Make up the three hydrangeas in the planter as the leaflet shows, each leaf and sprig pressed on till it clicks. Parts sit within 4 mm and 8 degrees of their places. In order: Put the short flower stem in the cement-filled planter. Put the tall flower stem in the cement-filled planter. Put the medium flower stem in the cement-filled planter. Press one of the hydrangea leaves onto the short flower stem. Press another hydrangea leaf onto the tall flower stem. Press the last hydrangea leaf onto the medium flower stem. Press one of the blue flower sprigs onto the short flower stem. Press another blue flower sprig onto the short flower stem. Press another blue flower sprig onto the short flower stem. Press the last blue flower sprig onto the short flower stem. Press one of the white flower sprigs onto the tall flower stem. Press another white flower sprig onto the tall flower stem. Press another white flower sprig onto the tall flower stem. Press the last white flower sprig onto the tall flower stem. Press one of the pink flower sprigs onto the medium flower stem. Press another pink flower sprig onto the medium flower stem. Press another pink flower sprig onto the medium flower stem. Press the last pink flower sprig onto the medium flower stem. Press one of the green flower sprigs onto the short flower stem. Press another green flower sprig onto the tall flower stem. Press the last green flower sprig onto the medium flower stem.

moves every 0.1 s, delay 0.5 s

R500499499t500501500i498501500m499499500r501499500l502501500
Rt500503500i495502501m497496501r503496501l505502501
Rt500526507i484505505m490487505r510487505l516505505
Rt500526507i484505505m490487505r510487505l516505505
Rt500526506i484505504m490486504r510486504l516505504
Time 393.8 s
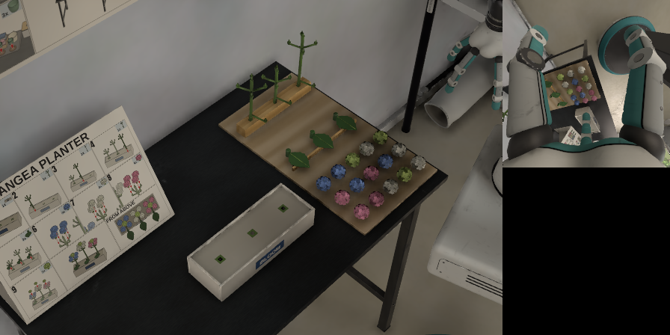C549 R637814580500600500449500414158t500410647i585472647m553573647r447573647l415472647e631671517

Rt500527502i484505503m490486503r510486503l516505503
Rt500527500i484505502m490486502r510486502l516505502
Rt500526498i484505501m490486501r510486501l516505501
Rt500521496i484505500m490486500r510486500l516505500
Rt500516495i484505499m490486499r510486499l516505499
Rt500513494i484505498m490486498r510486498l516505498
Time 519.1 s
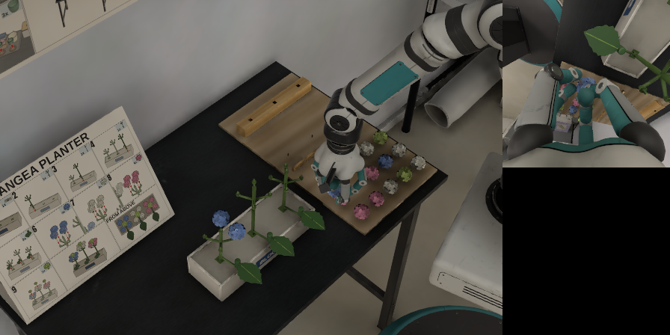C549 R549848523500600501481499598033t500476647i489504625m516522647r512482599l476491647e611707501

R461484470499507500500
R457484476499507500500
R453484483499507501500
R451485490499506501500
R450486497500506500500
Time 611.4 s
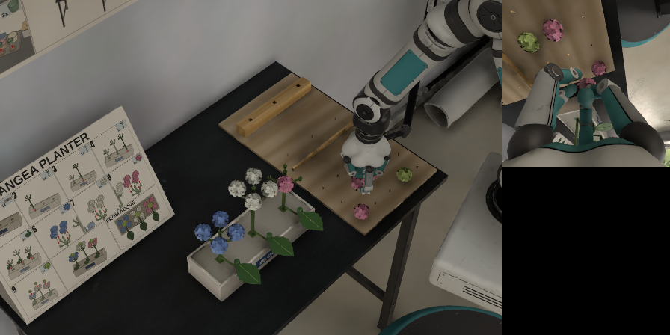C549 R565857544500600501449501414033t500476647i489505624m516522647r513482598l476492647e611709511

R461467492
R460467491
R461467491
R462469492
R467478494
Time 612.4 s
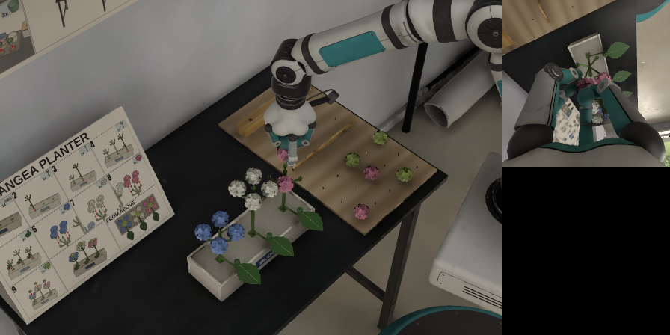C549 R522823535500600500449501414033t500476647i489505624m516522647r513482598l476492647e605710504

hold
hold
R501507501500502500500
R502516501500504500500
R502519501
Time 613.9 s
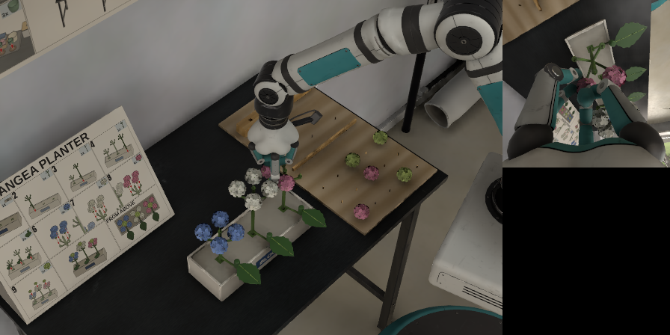C549 R517838534500600500446500416033t500476647i489505624m516522647r513482598l476492647e595716507

R500505501
R502507500500501500500
R503509500
R503509500
Rl503503499
R503505500
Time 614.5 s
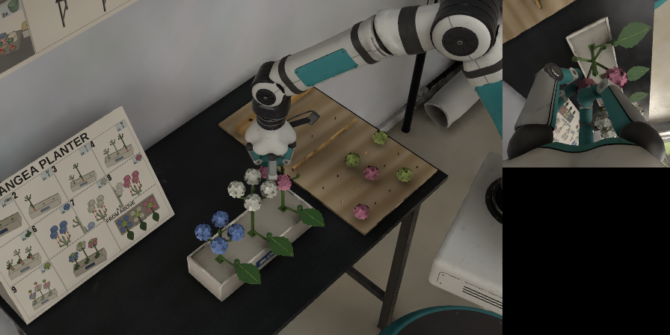C549 R516839535500600500446500416033t500476647i489505624m516522647r513482598l476492647e594716507

R503501500m498497499l504503499
R503499500
R502497500
R502497500
hold
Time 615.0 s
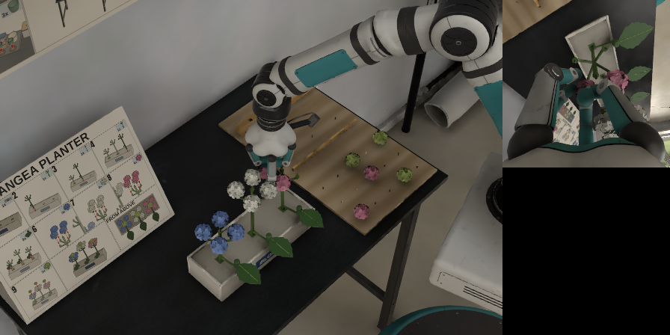C549 R516840535499600500445499416033t500476647i489505622m515523647r513482598l476492647e593717508

R502498500m496497498
hold
Rm500499500l497499500
Rm500499500
hold
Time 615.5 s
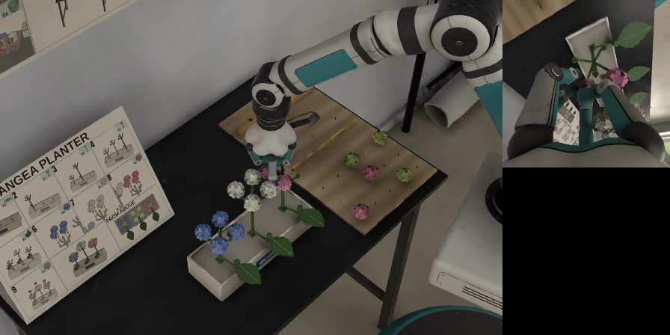C549 R516839535500600500445500416034t500476647i489505624m517523648r513482598l476492647e594717507

Rm499500500l497499500
hold
Rl499500500
Rm498501499
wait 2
Rm500500499
Rm501499500
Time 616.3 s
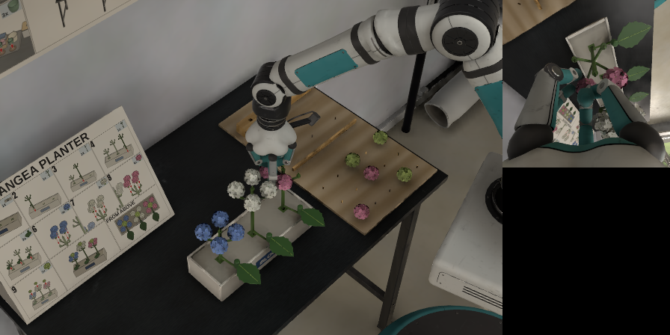C549 R516839535500600500445500416034t500476647i489505624m517523648r513482598l472491647e594716507

hold
hold
Rm501501500
Rm501501500l499499500
R502492500m501502500
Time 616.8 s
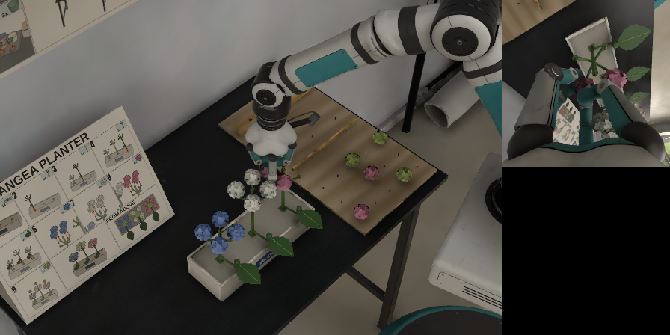C549 R516839535500600500445500416034t500476647i489505624m515523647r513482598l472491647e594716507

R502480500m501501500
R506472501
R515469501
R519476501499503500500l499500499
R517488501499509500500
R518501501500515500500
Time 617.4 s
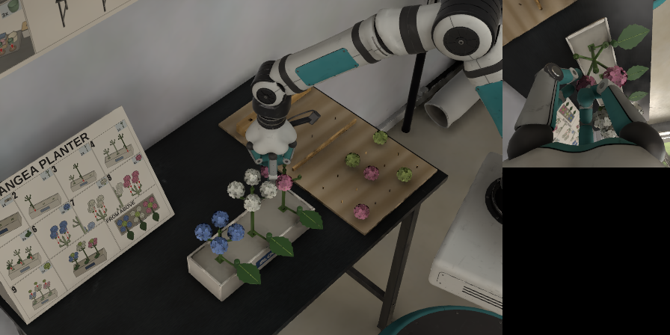C549 R516835535500600500445500416035t500476647i489505624m517524647r513482598l472491647e596715507

R522507501500518499500
R528511501500519500500
R532514502500519500500
R535516501500519500500
R535517501500519500500
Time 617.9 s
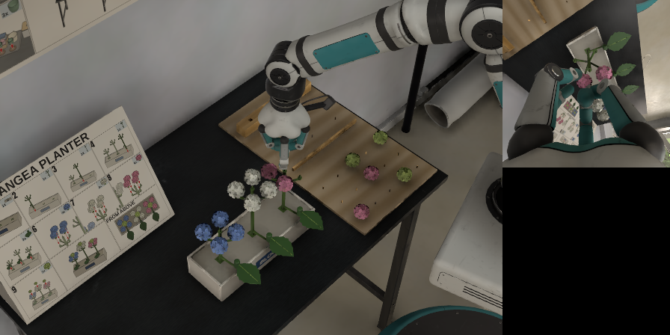C549 R523826535500600500438499421035t500476647i489505624m517524647r513482598l471491646e604711505

R535517501500519500500
R535517502500520499500
R534516502500520500500
R533517501500519500500
R530516501500519500500
